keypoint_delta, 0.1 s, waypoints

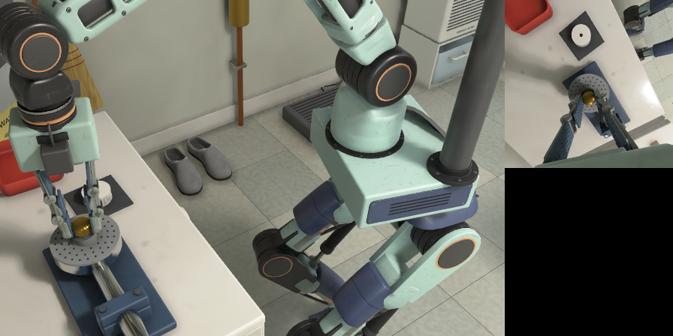R -243 577 551, 0 100 0, 96 0 27, 26. Base. Camera 678, 0 66 75, 100 0 0

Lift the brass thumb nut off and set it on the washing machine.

R499498501536500496470500504 B501500500
